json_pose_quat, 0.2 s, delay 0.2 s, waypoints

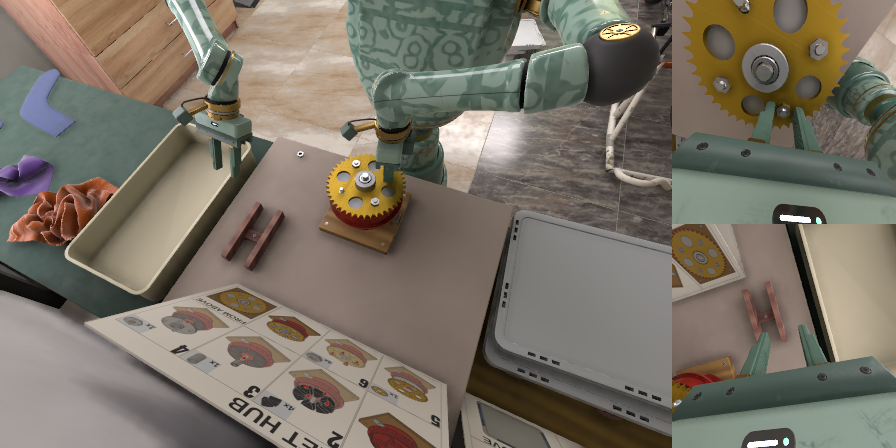R 540 -279 186, 44 -3 -90, -7 -100 0, 40. L 389 49 147, 0 0 -100, -97 -23 0, 26. Base. Camera 842 193 755, -41 -28 -87, -43 90 -9
{"right": {"position": [0.540, -0.279, 0.186], "rotation": [0.010, 0.973, -0.032, 0.229], "gripper": 0.040}, "left": {"position": [0.389, 0.049, 0.147], "rotation": [0.000, -0.783, 0.622, 0.001], "gripper": 0.026}, "base": [0.000, 0.000, 0.000]}

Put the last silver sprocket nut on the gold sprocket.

{"right": {"position": [0.529, -0.279, 0.196]}, "left": {"position": [0.389, 0.049, 0.167], "rotation": [0.000, -0.782, 0.624, 0.000], "gripper": 0.025}}
